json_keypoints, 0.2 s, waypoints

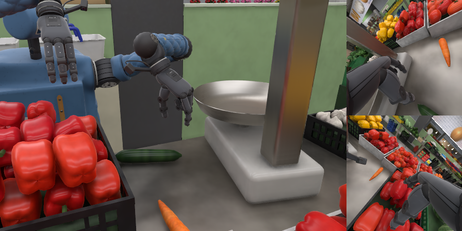R 521 84 350, 0 0 -100, 100 0 0, 96, tips 17 -13 122, 29 106 124, 6 107 125, -18 107 121. L 566 365 200, -8 7 -99, -80 -60 3, 41, tips 17 -7 124, 27 -85 125, 6 -44 75, -13 -40 67. Camera 1280 54 517, -85 36 -37, 39 92 0
{"right": {"points": [521.8, 83.8, 470.1, 463.5, 83.6, 350.3, 579.5, 83.5, 350.0], "thumb": [16.8, -12.7, 121.9], "index": [29.1, 105.9, 123.5], "middle": [5.6, 107.0, 124.6], "ring": [-18.0, 106.8, 121.1]}, "left": {"points": [576.1, 357.2, 319.3, 541.4, 346.9, 200.8, 590.5, 383.4, 199.1], "thumb": [16.9, -6.9, 123.7], "index": [27.1, -85.5, 125.1], "middle": [5.6, -43.7, 74.7], "ring": [-13.1, -39.9, 67.0]}}

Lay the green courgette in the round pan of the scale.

{"right": {"points": [521.6, 83.7, 470.1, 463.5, 83.6, 350.2, 579.5, 83.4, 350.1]}, "left": {"points": [559.4, 359.9, 307.9, 525.1, 351.5, 189.1, 579.4, 380.4, 187.3], "thumb": [17.0, -6.7, 123.7], "index": [27.3, -84.9, 125.1], "middle": [5.6, -43.5, 74.6], "ring": [-13.6, -39.8, 67.2]}}
